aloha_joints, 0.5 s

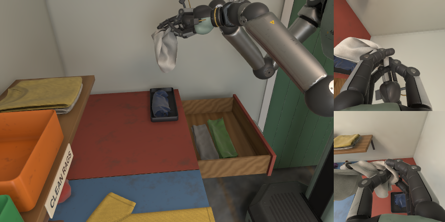R joints 32 -2 -3 111 14 -73 77, 745 -224 1238, 94 0 -34, 0 -100 1, 0, tips 0 -3 142, 23 2 144, 0 14 148, -23 2 144. L joints 67 18 -52 100 -37 -47 -111, 710 -102 1294, 81 -54 -24, 9 -30 95, 0, tips 0 0 140, 23 2 142, 0 -15 149, -23 1 143. Torso joints 814. Base. Camera 814 790 1511, -6 -84 -54, -100 9 -3
[1.176, 0.310, -0.908, 1.742, -0.640, -0.828, -1.935, 0.00, 0.000, 0.000, 0.140, 0.023, 0.002, 0.142, 0.000, -0.015, 0.149, -0.023, 0.001, 0.143, 0.564, -0.043, -0.055, 1.935, 0.244, -1.267, 1.349, 0.00, 0.000, -0.003, 0.142, 0.023, 0.002, 0.144, 0.000, 0.014, 0.148, -0.023, 0.002, 0.144, 0.814, 0.000, 0.000, 0.000]

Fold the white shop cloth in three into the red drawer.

[1.176, 0.310, -0.908, 1.743, -0.640, -0.829, -1.935, 0.00, 0.000, -0.008, 0.136, 0.023, 0.002, 0.143, 0.000, 0.002, 0.142, -0.023, 0.001, 0.143, 0.563, -0.041, -0.058, 1.936, 0.246, -1.268, 1.350, 0.09, 0.000, -0.017, 0.146, 0.023, 0.013, 0.147, 0.000, 0.013, 0.147, -0.023, 0.013, 0.147, 0.814, 0.000, 0.000, 0.000]
